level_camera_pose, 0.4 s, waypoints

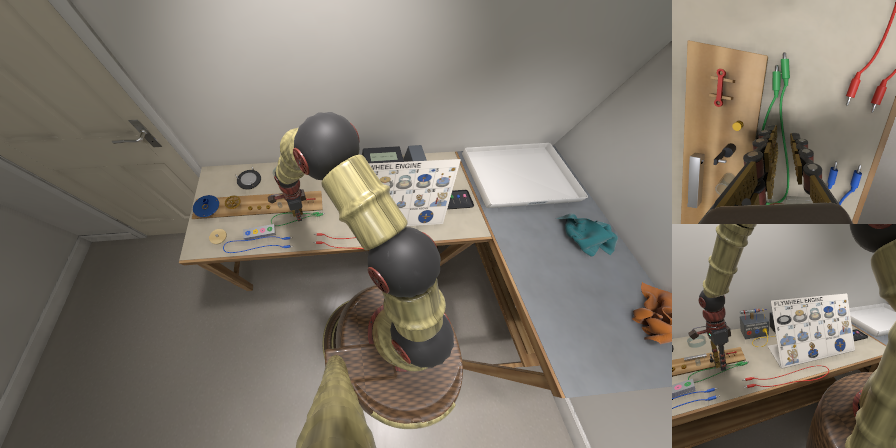R -166 884 493, -1 100 0, 30 0 -95, 18. Base. Camera 926, 0 89 45, 100 0 0
R459721373499600500530500405018 B500500500

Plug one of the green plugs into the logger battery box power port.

R456726372499600500530500405018
